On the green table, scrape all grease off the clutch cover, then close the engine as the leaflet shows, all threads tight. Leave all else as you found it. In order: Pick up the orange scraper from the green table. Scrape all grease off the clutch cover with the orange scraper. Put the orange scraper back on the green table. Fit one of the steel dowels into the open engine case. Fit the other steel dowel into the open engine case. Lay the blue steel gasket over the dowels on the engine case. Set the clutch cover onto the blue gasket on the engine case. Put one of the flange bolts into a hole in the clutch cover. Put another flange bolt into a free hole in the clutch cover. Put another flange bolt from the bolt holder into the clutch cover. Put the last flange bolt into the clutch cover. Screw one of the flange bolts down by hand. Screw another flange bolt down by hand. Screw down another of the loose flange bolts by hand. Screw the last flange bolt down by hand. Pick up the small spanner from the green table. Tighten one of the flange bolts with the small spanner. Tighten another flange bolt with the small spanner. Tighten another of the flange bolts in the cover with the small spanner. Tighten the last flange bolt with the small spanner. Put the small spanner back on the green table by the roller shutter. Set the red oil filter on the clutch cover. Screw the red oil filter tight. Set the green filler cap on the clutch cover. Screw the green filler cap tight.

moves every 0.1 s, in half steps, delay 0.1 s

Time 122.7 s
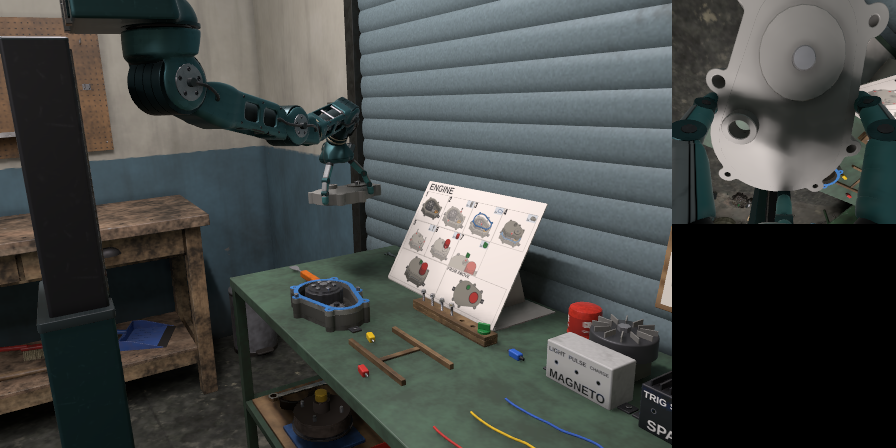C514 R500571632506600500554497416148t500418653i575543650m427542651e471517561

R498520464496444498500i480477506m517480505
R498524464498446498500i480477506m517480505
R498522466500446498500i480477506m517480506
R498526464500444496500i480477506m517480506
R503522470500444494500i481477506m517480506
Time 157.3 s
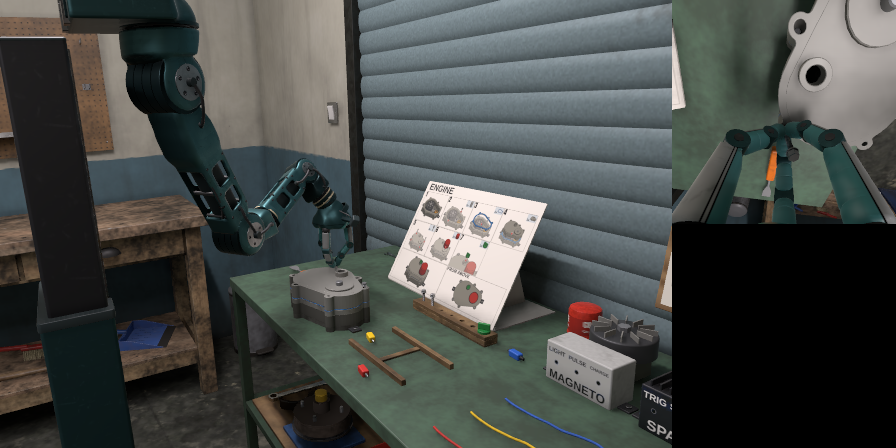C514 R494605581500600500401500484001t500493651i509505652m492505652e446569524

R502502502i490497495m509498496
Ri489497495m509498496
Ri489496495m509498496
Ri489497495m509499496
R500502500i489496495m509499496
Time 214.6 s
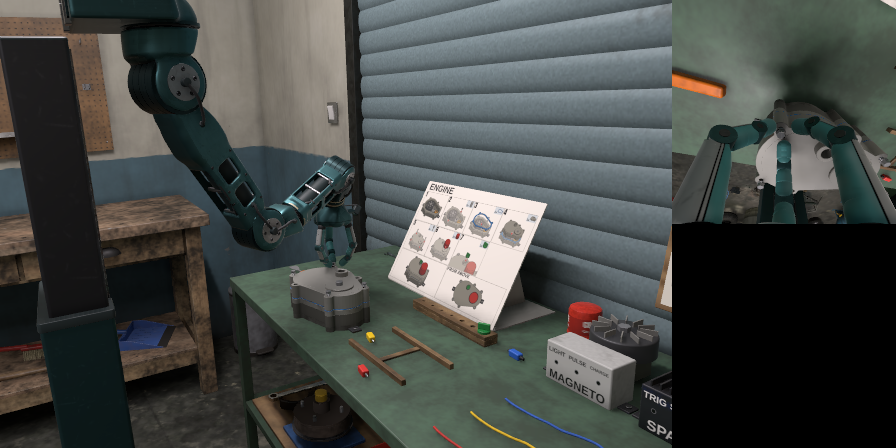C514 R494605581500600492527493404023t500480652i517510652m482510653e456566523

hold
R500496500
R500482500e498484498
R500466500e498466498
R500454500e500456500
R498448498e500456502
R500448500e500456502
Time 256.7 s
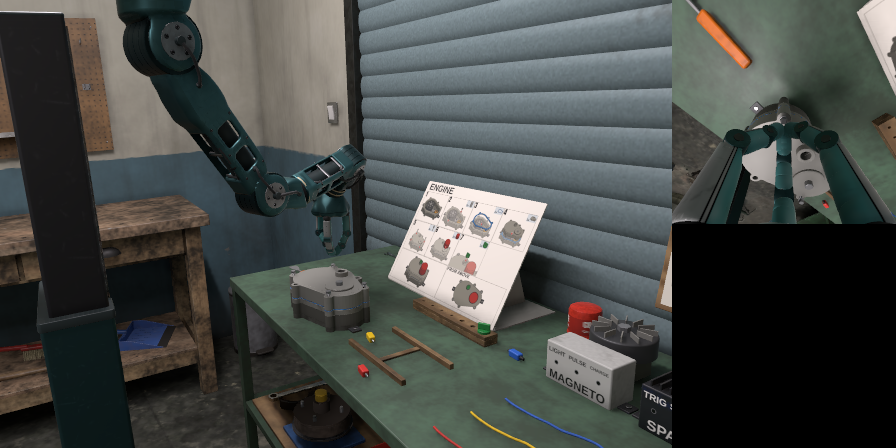C514 R493598582500600500575500433000t500492653i507504653m494504651e460548524

R500512500500468500500
R500512498500466500500
R498512498500466500500
R500512500500468500500
R500514500498470500500
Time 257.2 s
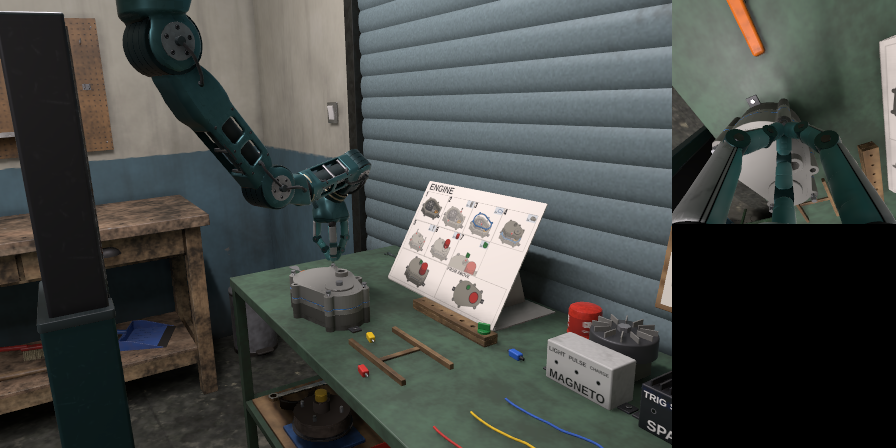C514 R493601581500600500591500460000t500492653i507504653m494504652e463545527

R500520500498480500500
R500524500500502500500
R500518500500550500500i495497497m503498498
R498516500500594500500t500508496i491495494m508496495
R498516500500616500500t500509496i489494494m509495495
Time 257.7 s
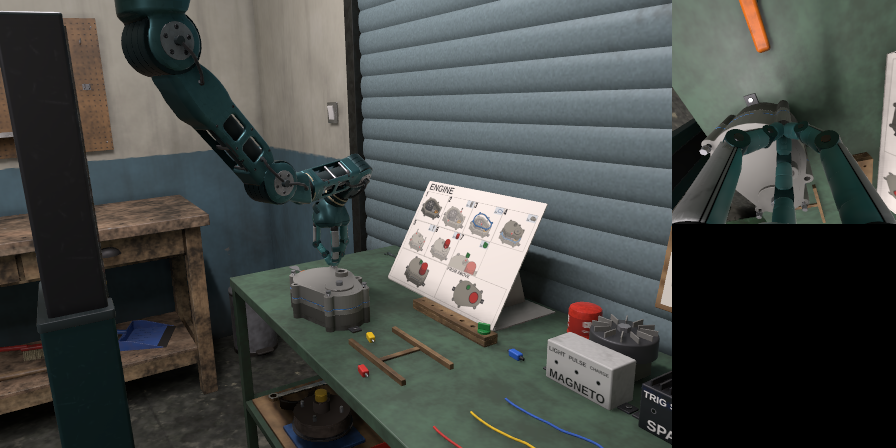C514 R494604581500600500591500460000t500492652i507504653m493504652e463544528

R498516500500622500500t500510495i488493493m511494494
R498516500500622500500t500510495i487492493m512493494
R498516500500622500500t500511495i486492492m513492493
R498516500500620500500t500512494i484491491m514492492
R498514500500612500500t500513494i483490490m515491491
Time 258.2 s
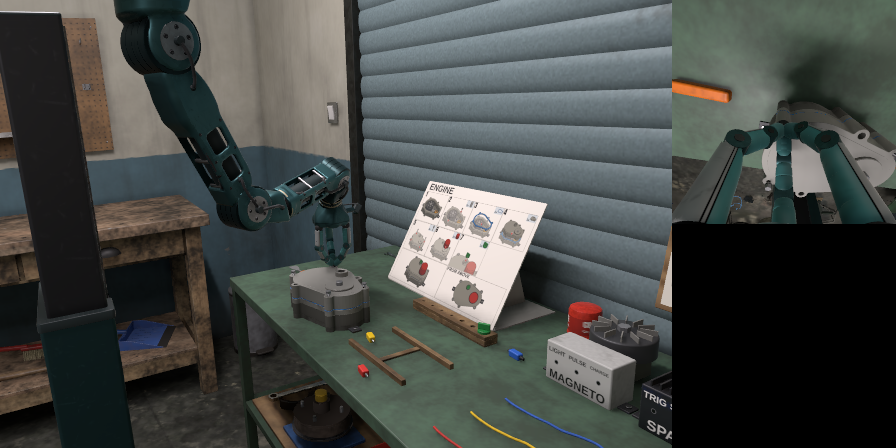C514 R493604581501600499507499400000t500493652i506504653m493504652e450554517

R500504502502574500500t500513493i482490489m517490490
R500494502t500514492i481489487m518490489
R500492502t500515491i480488486m519489487
R500494502500502500500t500516491i479488485m519489487
hold
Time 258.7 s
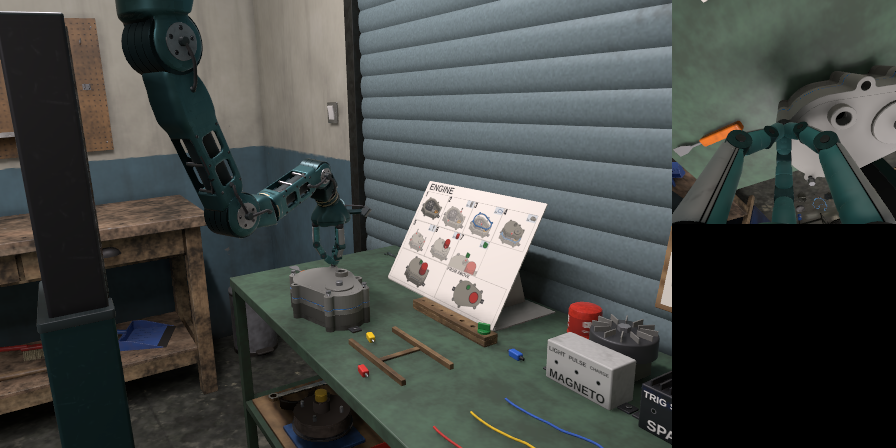C514 R493603581500600500455500411000t500493652i506503653m494503652e445557515

Rt500517490i478487484m520488485
R500498500t500518490i477487483m521488485
R500484500t500519489i476486482m522487484
R500470498500498500500t500519488i475486481m523487483
R486464493500480500500t500518489i477486482m522488484
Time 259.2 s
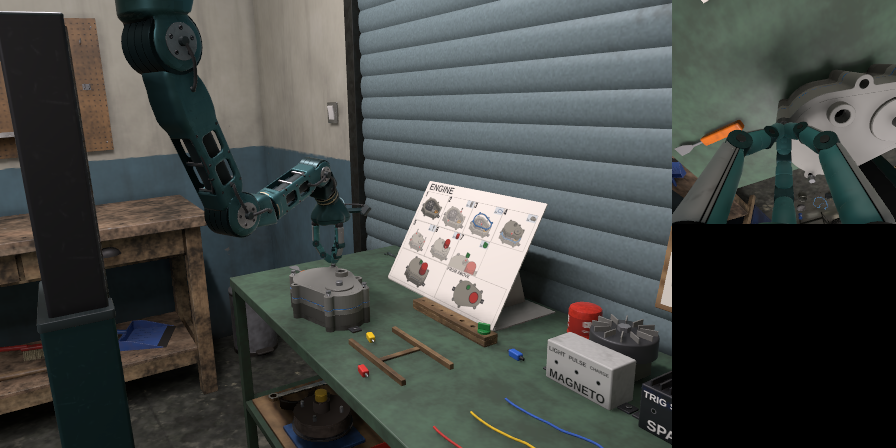C514 R493601581500600499454500411000t500493653i506503653m494503652e445556515

R467466484500458502500t500511493i485491490m513492491
R451476474498446502500t500504497i493496496m505497497
R443486471496444502500t500502498i495497497m503498498
R438492469498442504500i495497497m503498498
R440496469498440504500i495497497
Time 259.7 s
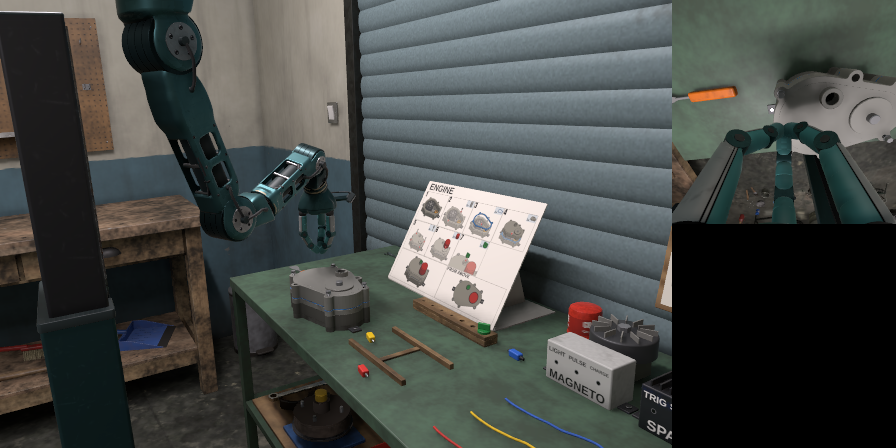C514 R484594577500600498488498401000t500492652i506504653m493504652e443558511

R445498471500440502500
R451500474502442502500
R463504480504454502500
R477508485504466500500
R490506492502482500500t500504498i495497497
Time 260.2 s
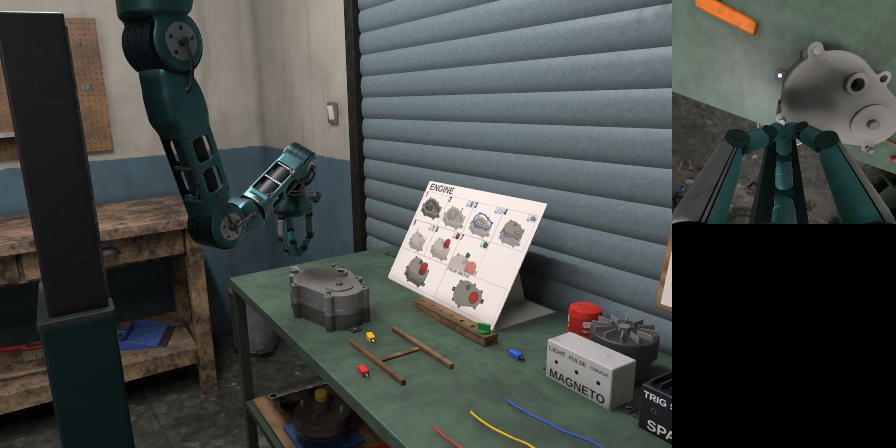C514 R470594569500600500539500408000t500492652i507504653m493504652e438560505

Rm503498498
hold
hold
hold
hold
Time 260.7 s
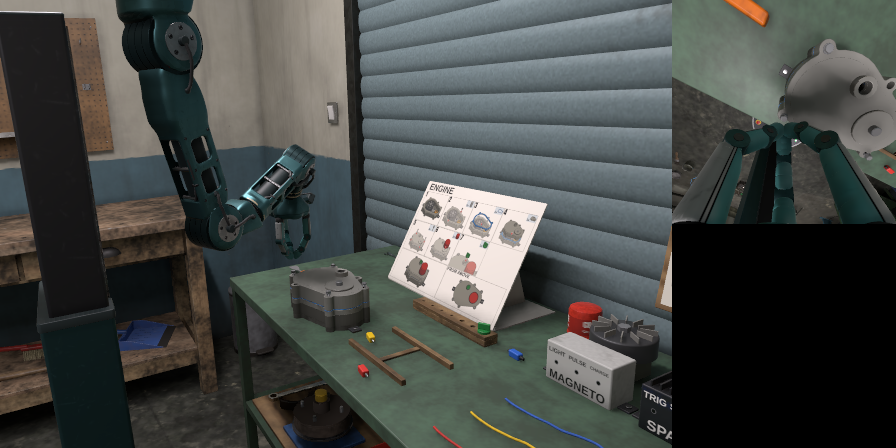C514 R469594569500600501547501412000t500492652i507504653m493504652e438560505

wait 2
R500506500500486500500
R500512500500474500500
R500514500500470500500
R500514500498470500500
R500512500498470500500
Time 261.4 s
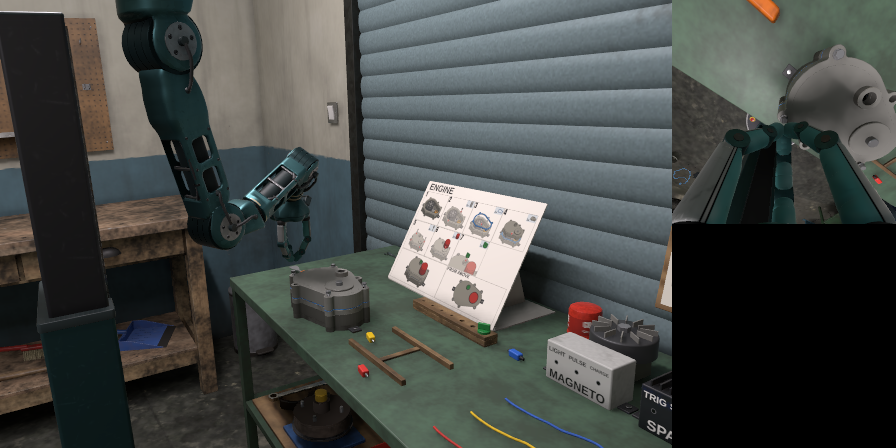C514 R469596569500600501559500420000t500492652i507504653m493504652e439560506

R500512500500470500500
R500512500500470500500
R500514500500470500500
R500514500500470500500
R500514500500472500500
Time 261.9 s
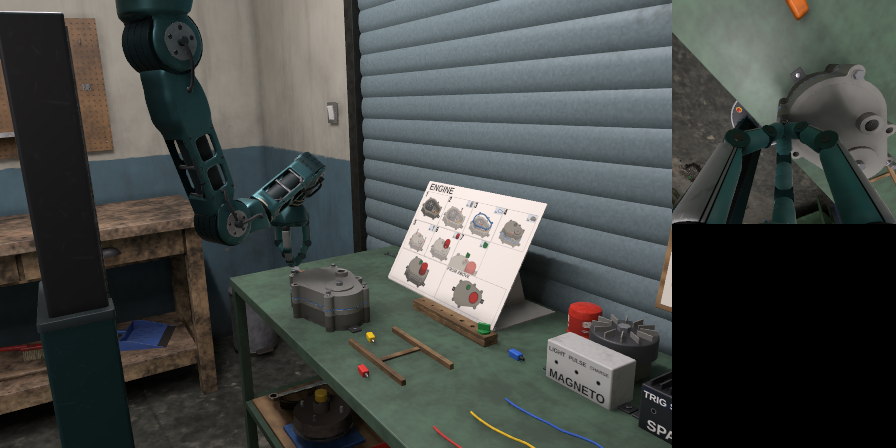C514 R468600569500600500580500439000t500492652i507504653m493504652e441559509

R500520500498482500500
R498524500498502500500
R498516500500548500500
R498516500500594500500t500512494i485491490m514492492
R498514500500618500500t500516491i480489486m518489488
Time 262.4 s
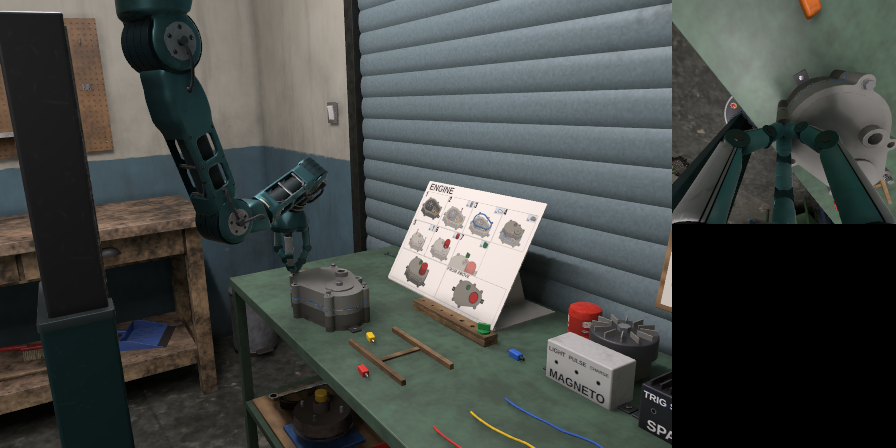C514 R469603569501600500579499439000t500492652i506504653m493504651e441559508

R498514500500622500500t500512495i485492491m513492493
R498514500500620500500t500510495i486492492
R498512502500612500500t500511495i485491491m514492493
R498502502502572500500t500512494i484491490m515491492
R498492502502524500500t500513493i483490488m516491490
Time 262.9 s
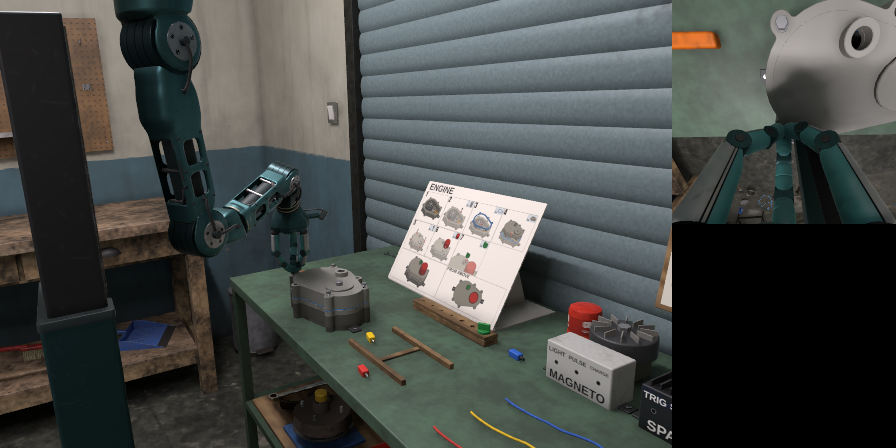C514 R468603568500600499478499402000t500493652i506504653m494504652e431561497

R500492502500462500500t500514492i481489487m517490489
R500494502500412500500t500515492i480488487m518490488
R500498500500386502500t500516491i479488486m519489487
R502498500500380502500t500517490i478487484m520489486
R502498500502380502500t500518490i477487483m521488485
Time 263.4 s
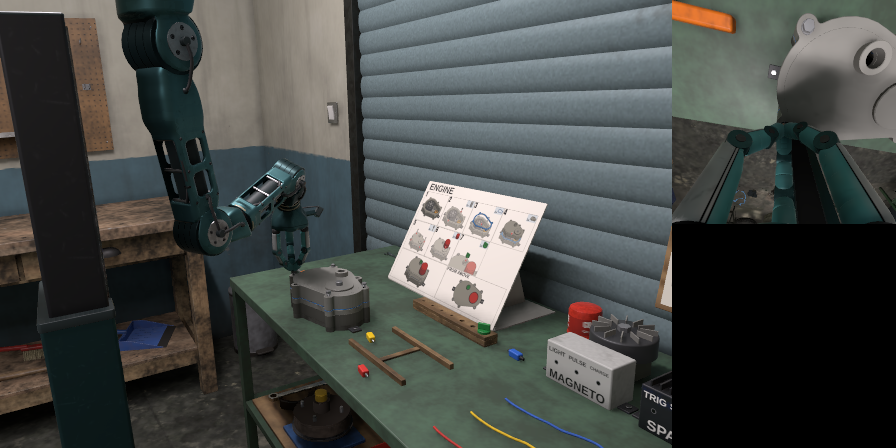C514 R468602568500600499537499407000t500493653i506503653m494503652e437560504

R502500502500386502500t500518489i477486482m522487484
R500510502500424502500t500519488i476486481m523487483
R500520502500476502500t500518490i477487483m521488485
R500518498498540500500t500511494i485492490m513493492
R500518498498590498500t500504497i494497496m504498498
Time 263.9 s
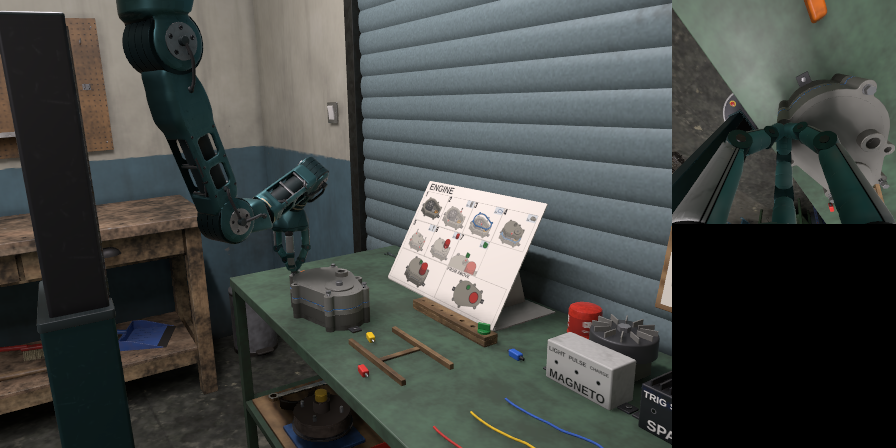C514 R468603569500600500586500450000t500494652i506503653m495503651e442558510

R500518498498616500500t500503498i496497497m502499499
R500518498498622502500t500506496i491495495m506497497
R498516498498620500500t500516491i480488486m517490489
R498514498500614500500t500524485i470483475m526485480
R498506500502578500500t500525484i469482473m527484478
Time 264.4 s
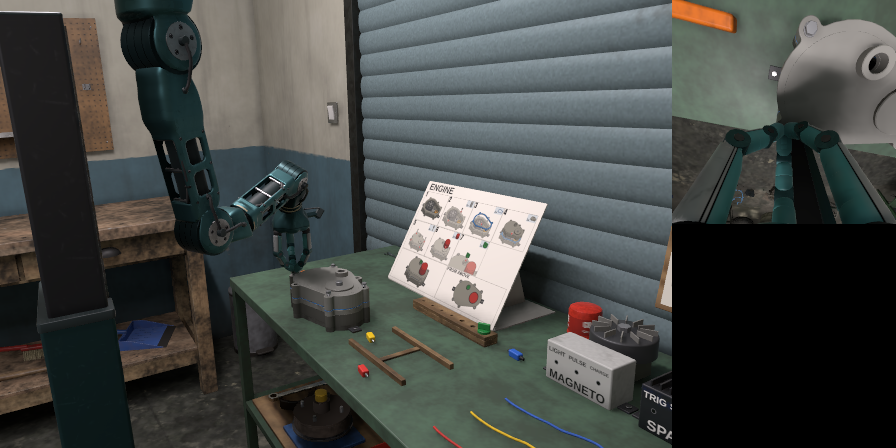C514 R469603569500600499507499400000t500493652i507504653m495503650e433561500

R496494500i470482474
R498492500500470500500m528484478
R500494502500416500500i469482474
R500496502500388500500t500522486i472484477m526485480
R502498500502380500500t500523485i471483476m526485479
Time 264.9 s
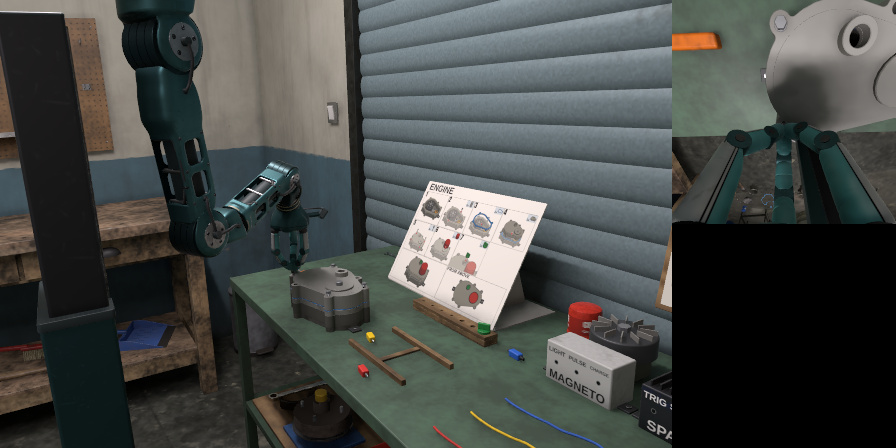C514 R468602568499600499503499400000t500494652i506503652m495503651e432561499

R502500500502380500500t500524485i470483475m527484478
R502500502500384500500t500524484i469482474m528484477
R502510502498420502500
R500520500t500520487i474485479m523487482
R500518498498534500500t500513492i482490487m515491490
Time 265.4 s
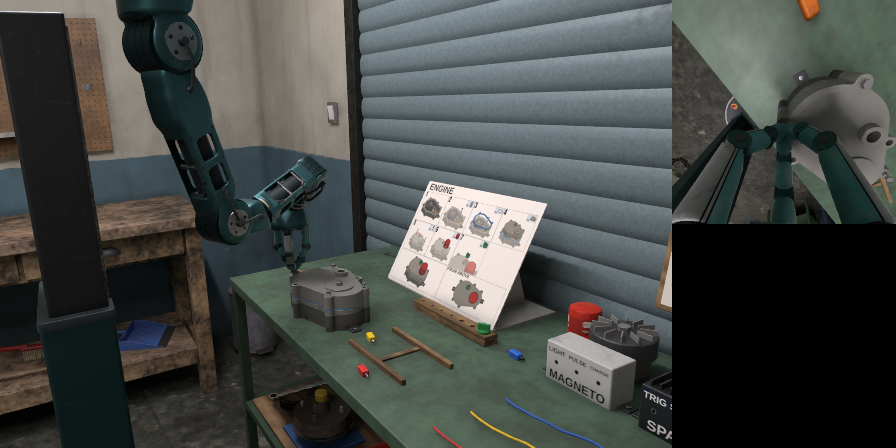C514 R468603569500600500586500448000t500494652i506503653m495503651e442558510

R498516496498588500500t500510494i486492490m512493493
R498516496498614500500t500519488i475486480m522488484
R498516498498622500500t500525484i469482473m527484478
R498516498498622500500
R496516498500618500500i469482474
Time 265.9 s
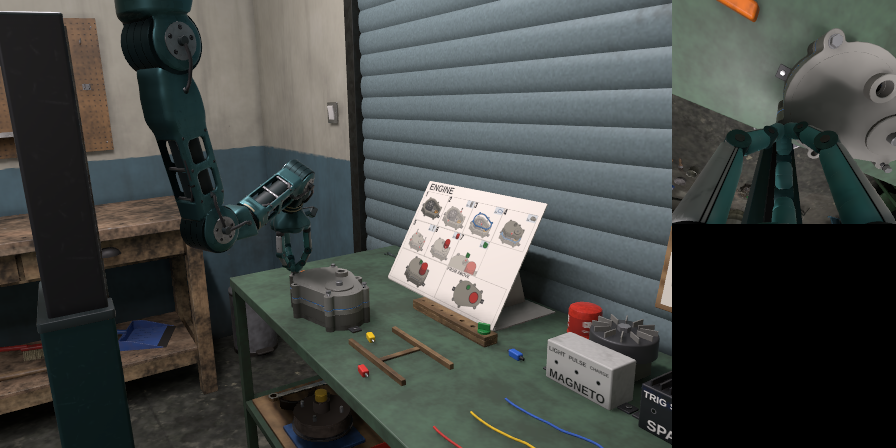C514 R469603569500600499531499405000t500493652i506503653m495503650e435561502

R496506500502582500500
R496494500502536500500
R498492502500476500500
R500494502500420500500
R500498500500388500500t500521487i473484478m524486482
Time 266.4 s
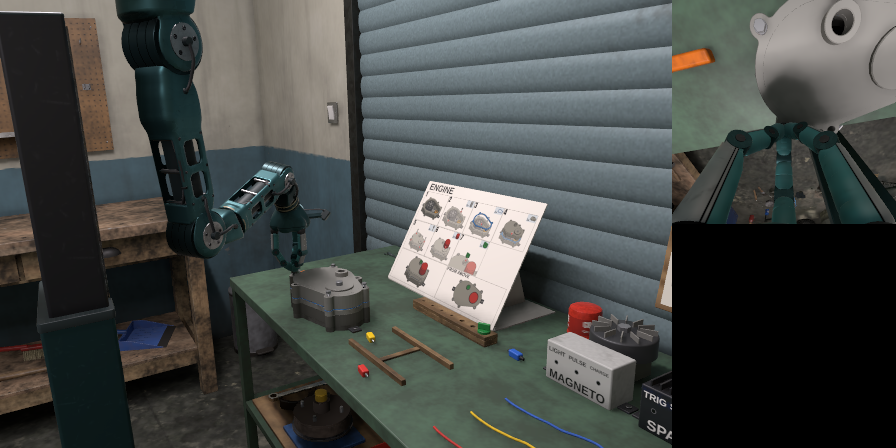C514 R468602568500600499482499402000t500494652i506503653m495503651e431561498

R502500500500380500500t500522486i472484477m525485481
R502498502500380500500t500523485i471483475m526485479
R502498502500382502500i470483474m527484478
R502508502500416502500t500524484i469482473m528484477
R500520500500466502500t500523484i470483474m527485478
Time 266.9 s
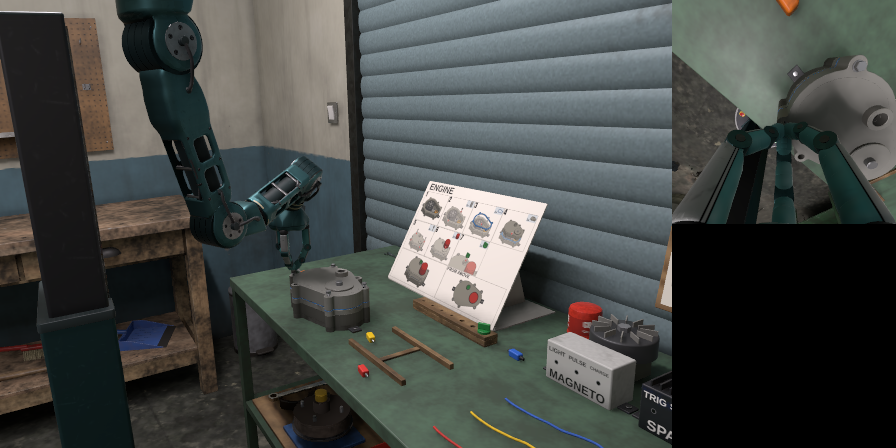C514 R468602569501600500578499438000t500493652i506503653m495503651e441559508

R500518498498528500500t500517489i477487482m520489485
R500516496498582500500t500513493i483490488m514492491
R498516496498612500500t500521487i473484478m524486482
R498516496498622502500t500524484i470483474m527484478
R498516496498622502500
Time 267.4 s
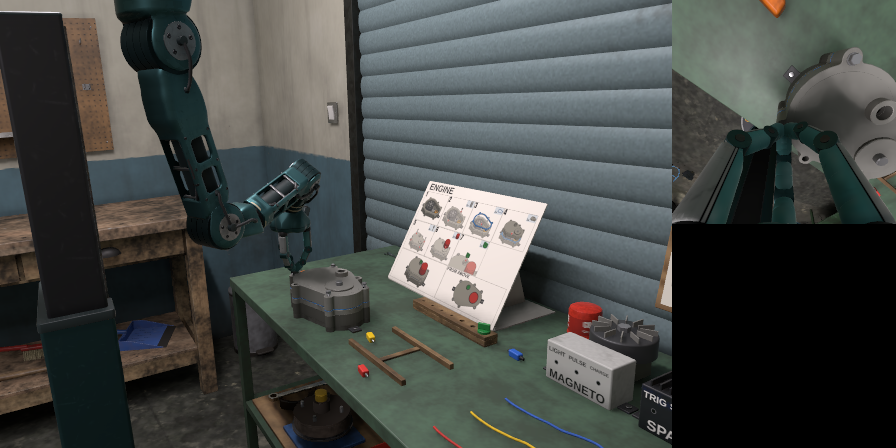C514 R469603569501600500543500410000t500493652i506503653m495503650e435561502

R496516498498618500500t500525484i469482474
R496514498500588498500
R496514500502542500500
hold
hold
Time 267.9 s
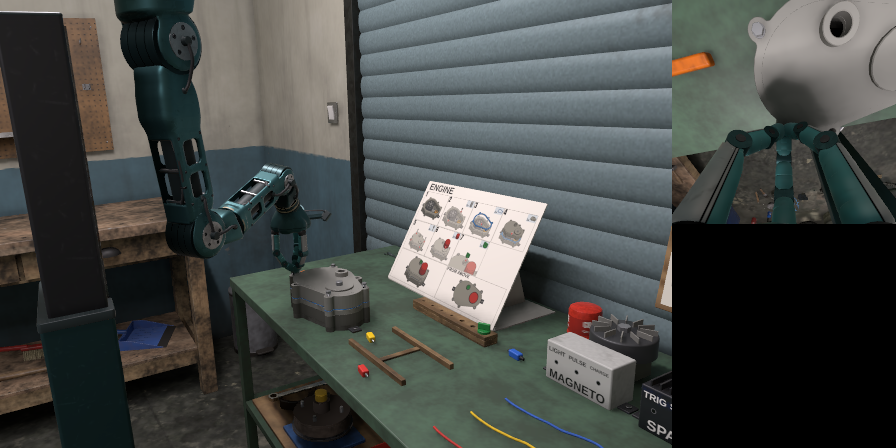C514 R469603568500600500473500404000t500494652i506503653m495503650e430561497

R496502500
R496492500498492500500
R496492502498452500500
R498494502500408500500i469482473
R502498500500386502500t500523485i471483475m527485479
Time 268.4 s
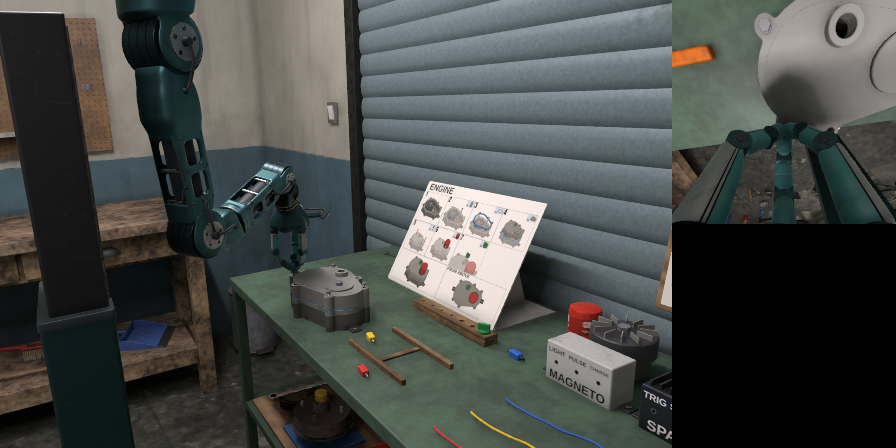C514 R468602569500600499487499401000t500494652i506503653m495503651e431561498

R504500500500380502500t500524484i470483474m527484478
R504500502502380502500i469482473m528484477
R502502502500388502500
R500512502500430502500
R498520500500482500500t500519488i476486481m522488484
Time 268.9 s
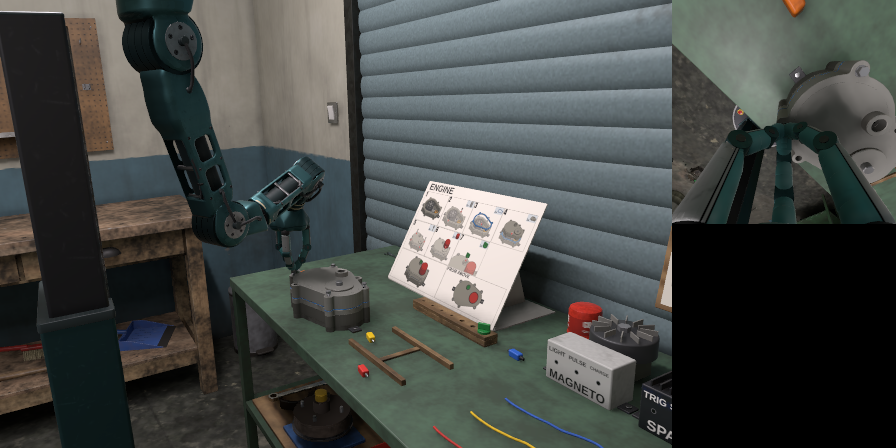C514 R468602569500600500581500441000t500494652i506503653m495503651e441559509

R500518496498546500500t500512493i483490488m514492491
R500518496498596500500t500519488i475486480m522487484
R500518496498618500500t500524483i470483473m527485478
R498518496498620500500
R498518496498620502500t500525484i469482474
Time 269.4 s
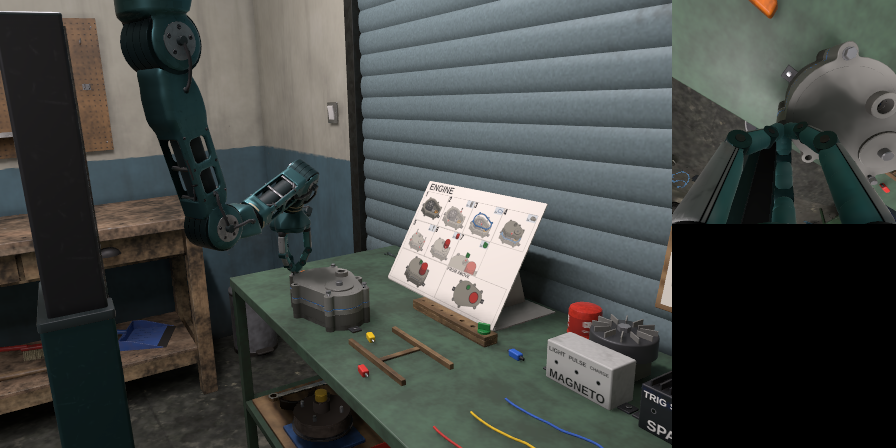C514 R469603569501600500547500412000t500493652i506503653m495503650e437560503

R496516498500614502500
R496504498500574500500
R496494500500524500500
R496492502500462500500m528484478
R498494502500412500500i469482473
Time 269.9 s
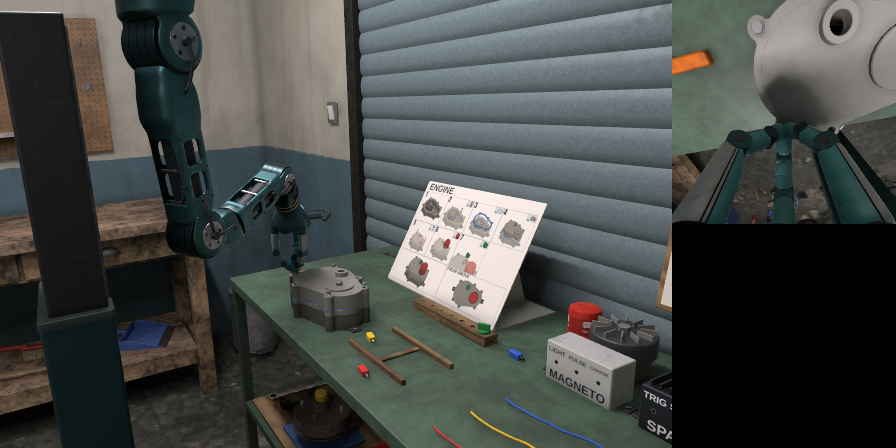C514 R469603568499600500475499403000t500494652i506503653m495503650e431561497

R500496502500388500500
R502498500500380500500t500523485i470483475m527485479
R502500500502380502500t500524484i470482473m527484477
R502502502500386502500i469482473m528484477
R502510502500424502500
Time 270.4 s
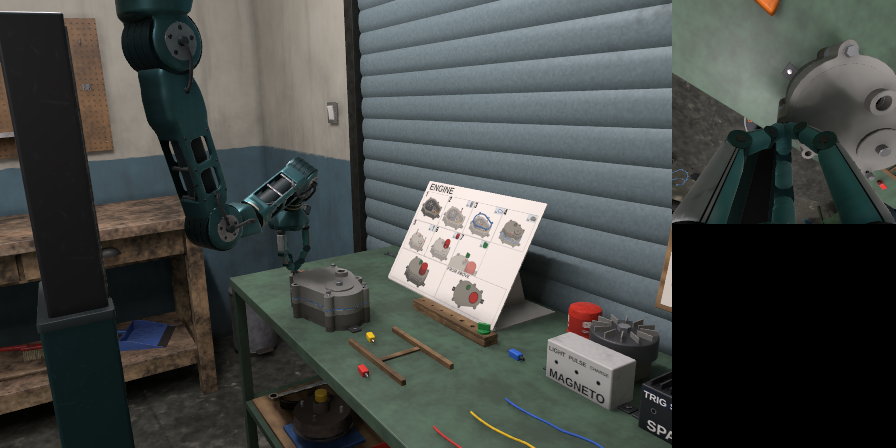C514 R468602568500600500566500425000t500493652i506503653m495503651e439560506

R500520500500476502500t500519487i475485479m522487483
R500518498498540500500t500513492i483490487m515492490
R500518496498592500500t500519488i476486481m521488485
R500518498498616500500t500524483i470483473m527485478
R498516498498622500500t500524484
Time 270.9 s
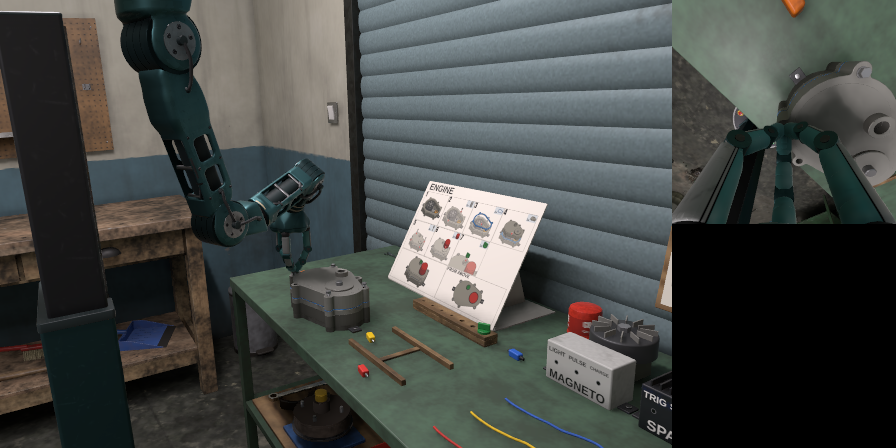C514 R469603569500600501567500426000t500493652i506503653m496503650e439559506

R498516498498620500500t500524484
R498516498500614500500i469482474
R496506498500578500500
R496494500
R498492500500470500500m527484478
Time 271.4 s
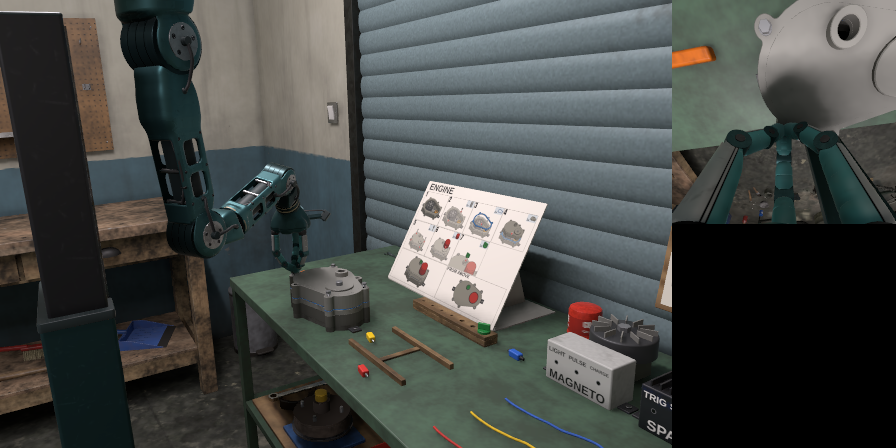C514 R469603568500600500476500403000t500493652i506503653m495503650e431561498

R500494502500416500500t500524484
R500496502502388500500t500524485i470483475m527485479
R500498500502380500500i470483474m527484478
R502498500500380502500t500524484i469482473
R502500502500382502500
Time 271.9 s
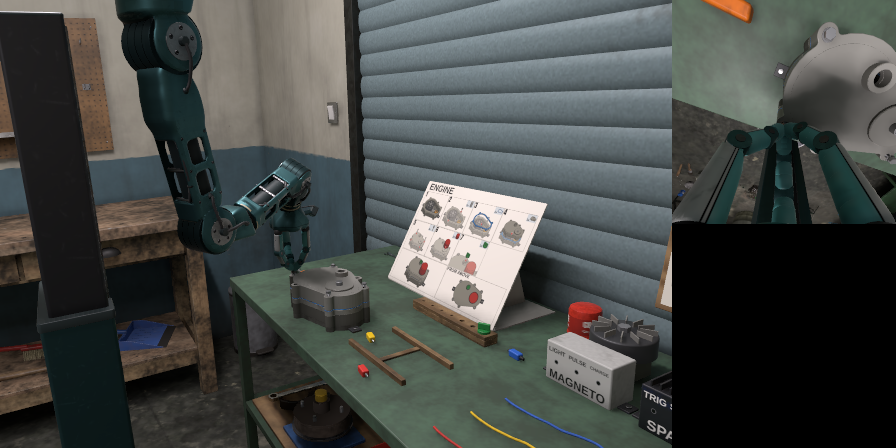C514 R468602568501600500545499411000t500493652i506503653m495503651e436560503

R502510502500420502500
R500522502t500523485i471483475m526485479
R500518498498534500500t500517490i478487483m519489487
R500516496498588500500t500521486i474485478m523487482
R500516496498614500500t500524483i470483473m527485478
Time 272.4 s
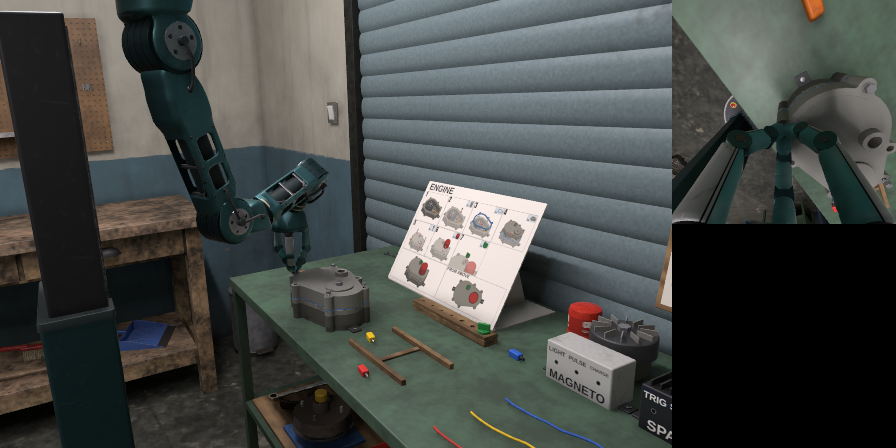C514 R469603569500600501581500442000t500493652i506503653m496503650e441559509

R498516498498620500500
R498516498498620500500t500524484
R496516498500618500500i469482474
R496506498500584500500
R496494500500536500500
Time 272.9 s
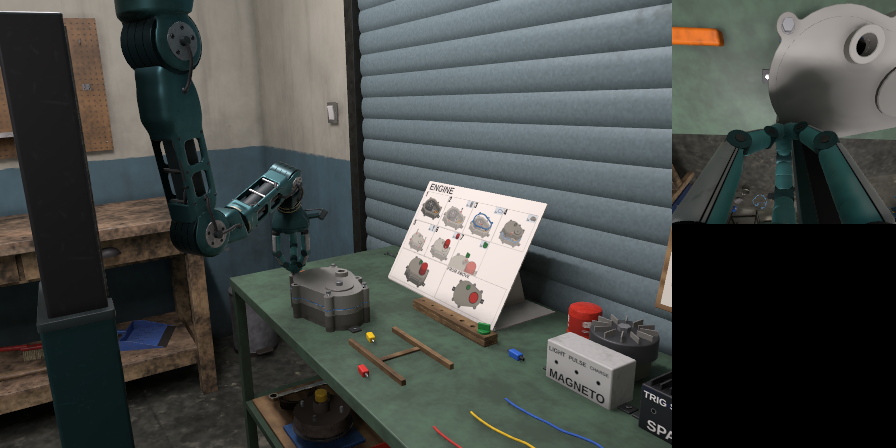C514 R469603569500600499489499401000t500493652i506503653m496503650e431561498

R498492502500474500500
R500494502500420500500i469482473
R500496500502390500500i470482473m527484478
R500498500502382500500t500523485i471483475m526485480
R502498502500380502500t500524485i470483474m527485479
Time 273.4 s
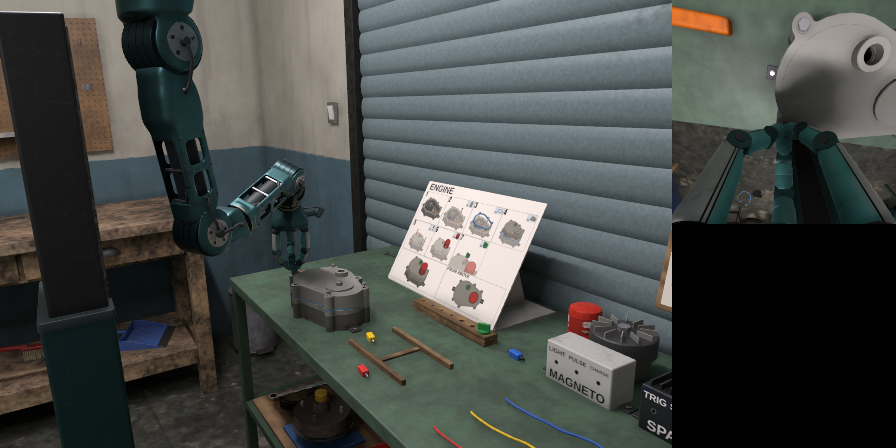C514 R468602568500600499523499403000t500493652i506503653m495503650e434561501

R502500502500382502500t500524484i469482473m528484478
R502508502500416502500
R502520502500464502500t500523484i470483474m526485478
R500520498498526500500t500517489i477487482m520489485
R498518496498584500500t500513493i483490488m514492492
